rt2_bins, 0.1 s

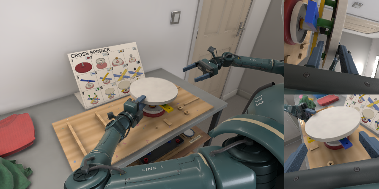R 506 -157 196, 31 90 -30, 94 -33 0, 110. L 518 135 132, 43 -90 1, 1 1 100, 34. Base. Camera 2 531 588, 67 -51 -54, -59 -81 3

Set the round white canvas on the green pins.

0 128 128 128 128 128 128 1 123 139 129 128 128 128 177 128 128 128
